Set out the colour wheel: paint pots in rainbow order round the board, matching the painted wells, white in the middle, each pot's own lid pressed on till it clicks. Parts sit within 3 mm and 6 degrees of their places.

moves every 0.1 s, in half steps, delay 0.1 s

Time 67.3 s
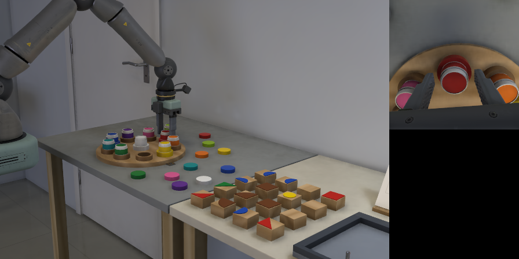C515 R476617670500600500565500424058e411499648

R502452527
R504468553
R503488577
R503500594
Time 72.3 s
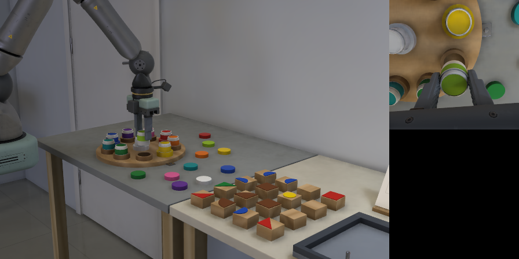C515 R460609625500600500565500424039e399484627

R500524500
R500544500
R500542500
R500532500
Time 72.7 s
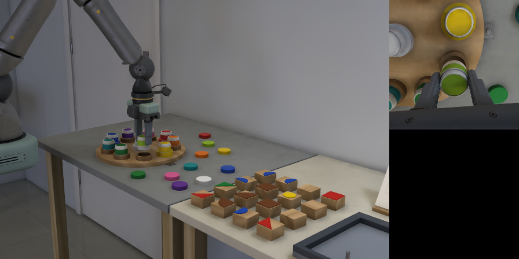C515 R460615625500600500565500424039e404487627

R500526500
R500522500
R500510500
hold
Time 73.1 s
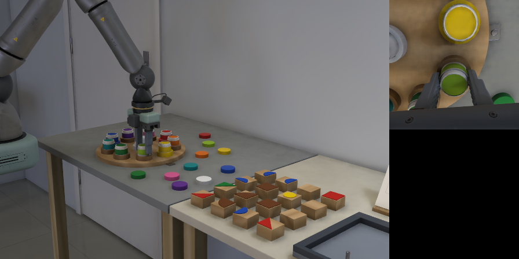C515 R460621625500600500565500424039e407489627

hold
R500500500500500500519
hold
hold
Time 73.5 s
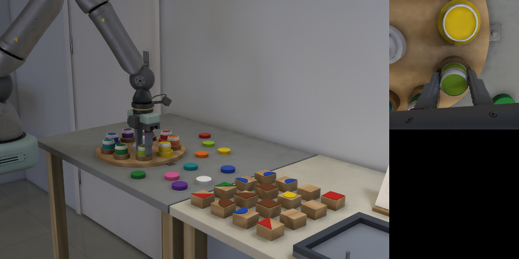C515 R460621625500600500565500424058e407489627

hold
R500490500500500500503
R500472500
R505456493
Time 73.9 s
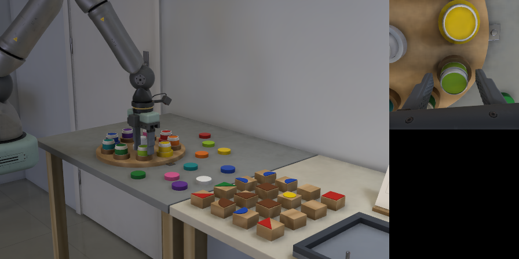C515 R460618625500600500565500424061e405488627

R515450480
R528462457
R544482434
R556496419
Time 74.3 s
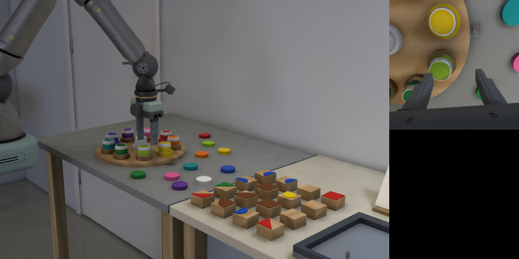C515 R466610616500600500565500424061e404487623

R561500414
R557504417
R555512419
R544518434
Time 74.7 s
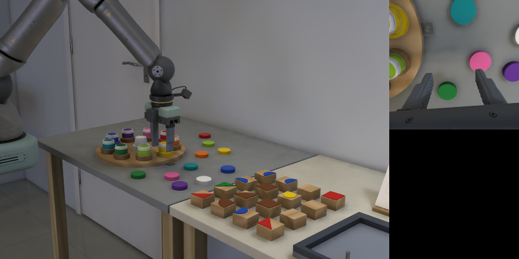C515 R479611598500600500565500424061e413493614

R531522456
R518518477
R506508490
hold
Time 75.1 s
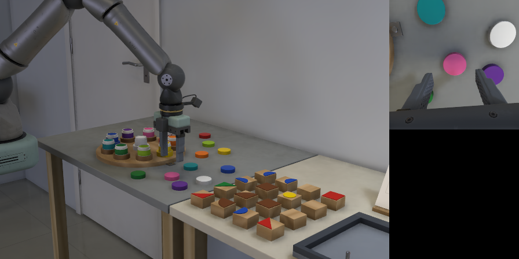C515 R484614591500600500565500424061e417498611

hold
hold
R499514502
R499532502
R500548500
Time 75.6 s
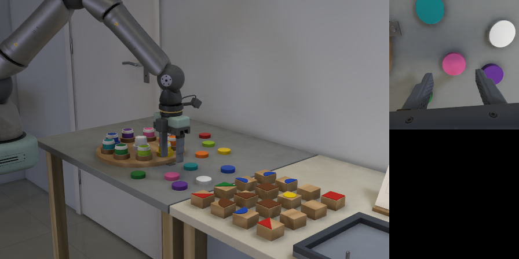C515 R484616592500600500565500424061e419499611

R500556500
R500550500
R500536500
R500518500
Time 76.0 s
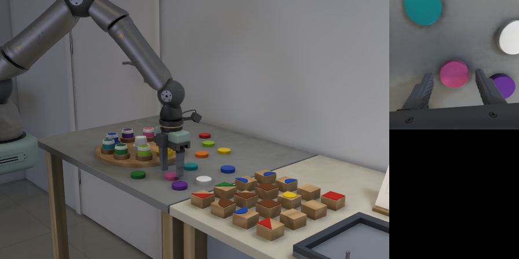C515 R484627591500600500565500424061e423505610

hold
hold
R500500500500500500471
hold
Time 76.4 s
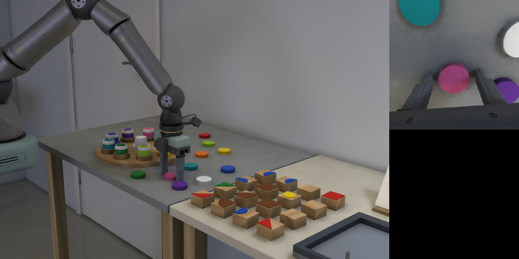C515 R484629591500600500565500424061e424505610

hold
hold
R499496502
R499480502
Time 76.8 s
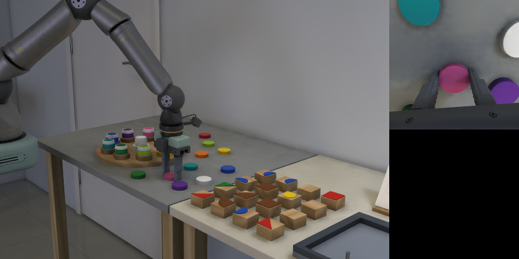C515 R484629591500600500565500424043e423505610

R500458500
R499432502e469466513
R496416509e460458518
R491420533
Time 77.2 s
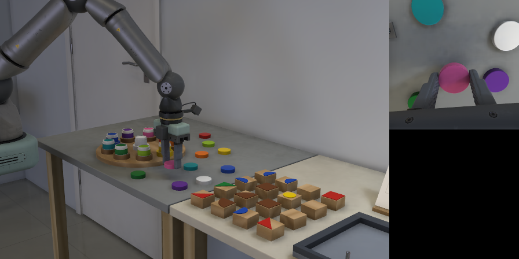C515 R483615592500600500565500424043e417498612

R486438557
R478466580
R473488593
R474498597
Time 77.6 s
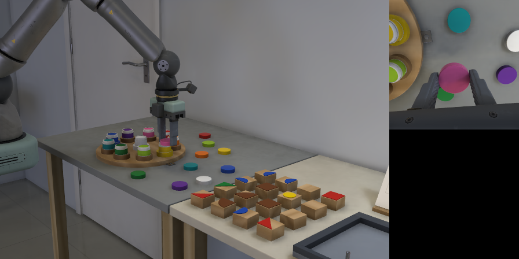C515 R479606609500600500565500424043e409491620

R473500599
R473500599
R473500599
R473500599
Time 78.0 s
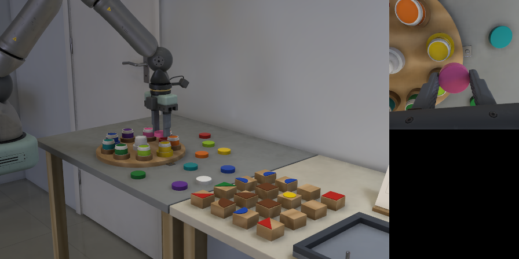C515 R473606631500600500565500424043e404488630

R473500599
R473500599
R473500599
R473500599
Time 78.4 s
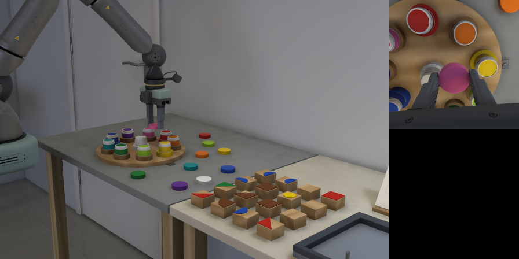C515 R467606653500600500565500424043e400487639

R474502597
R476502592
R477500583
R483498562
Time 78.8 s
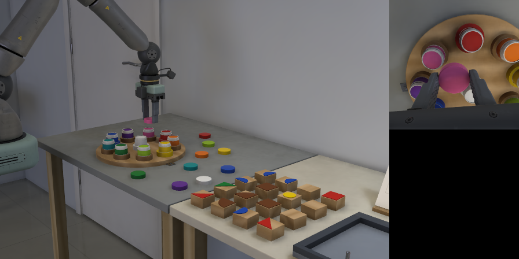C515 R461606673500600500565500424043e398489647

R489500539
R495500517
R500500506
hold
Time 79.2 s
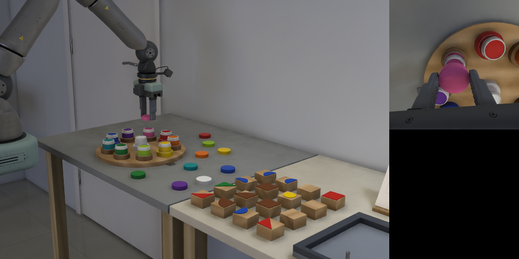C515 R459606679500600500565500424043e397489649

hold
R501520498
R499538497
R500540500
R500530500
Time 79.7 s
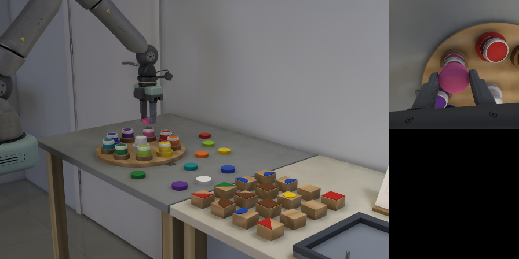C515 R460611679500600500565500424043e400492651

R500524500
R500520500
R498520499
R498520499
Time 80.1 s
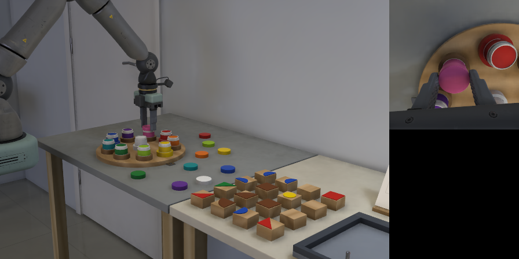C515 R460616679500600500565500424043e402493652

R500520500
hold
R498510499
R498502499
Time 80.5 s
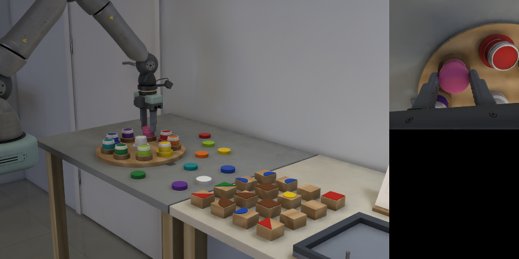C515 R460617679500600500565500424043e402494652

hold
hold
R500502500500500500518
hold
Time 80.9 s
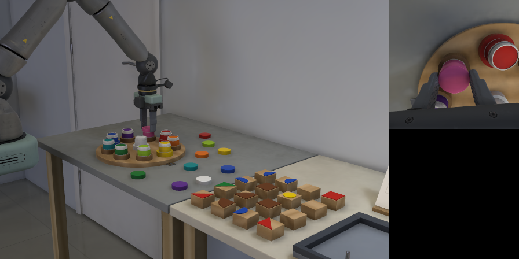C515 R460617679500600500565500424043e402493652

hold
hold
R500496500
R500482500
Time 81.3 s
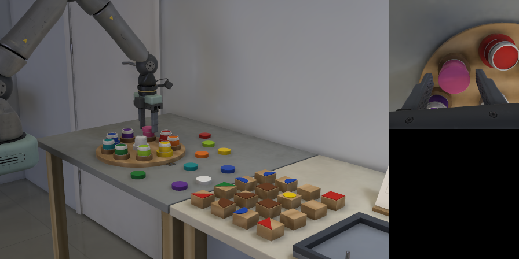C515 R460617679500600500565500424061e402493652

R504470502
R517468507
R535474514
R563486526
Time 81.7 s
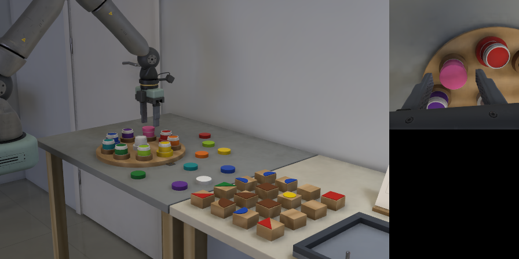C515 R463610680500600500565500424061e401493651

R586496537
R597502542
R600502541
R599502542
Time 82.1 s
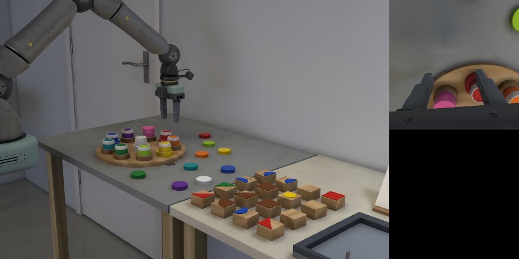C515 R484610689500600500565500424061e413506656

R599502542
R596508541
R588514538
R566520529
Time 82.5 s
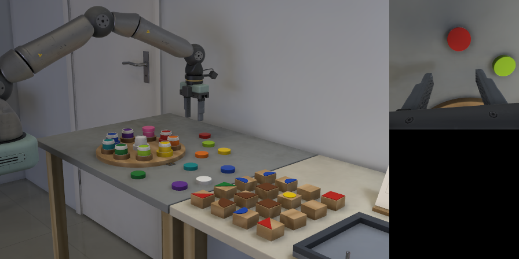C515 R505611698500600500565500424061e426528661

R543520517
R520512508
R507504505
hold
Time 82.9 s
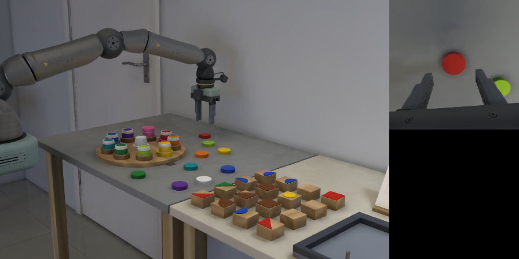C515 R510614700500600500565500424061e430539661

hold
R500514500
R500530500
R500548500
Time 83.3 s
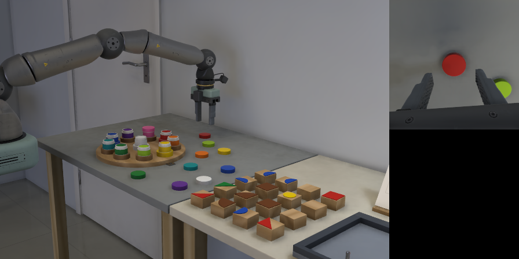C515 R510617700500600500565500424061e431540661

R500556500
R500552500
R500536500
R500518500
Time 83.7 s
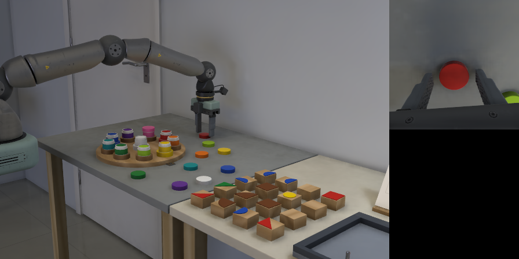C515 R510628700500600500565500424061e432545662

R500506500
hold
R500500500500500500471
hold
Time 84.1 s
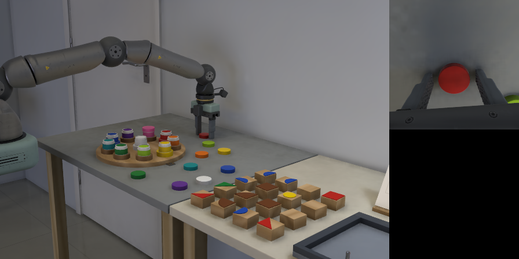C515 R510629700500600500565500424047e432546662

hold
hold
R500496500
R500478500
R498456499
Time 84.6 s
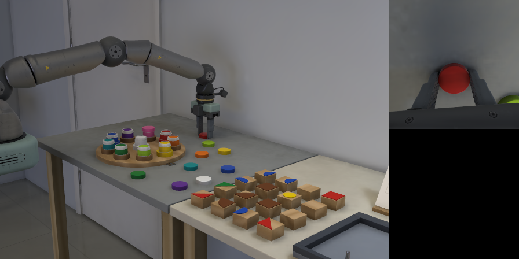C515 R510628700500600500565500424043e432545662

R496430498
R491416494
R475420477
R453438457
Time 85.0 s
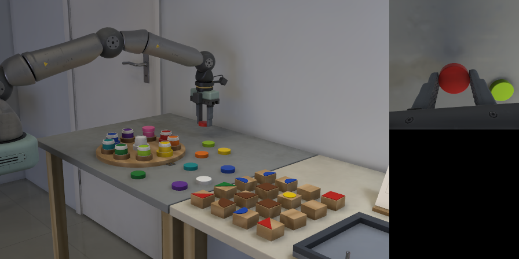C515 R509612699501600500565500424043e428531660

R435464443e448386479
R425488435
R422500432
R421500429
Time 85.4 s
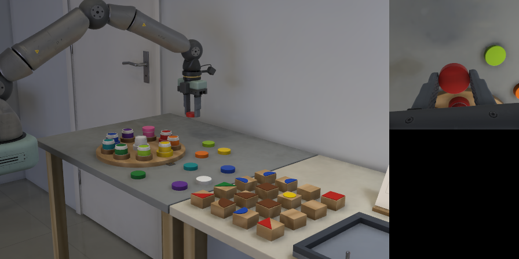C515 R494606686501600500565500424043e416507654

R424500432
R432500440
R451502456
R470502473
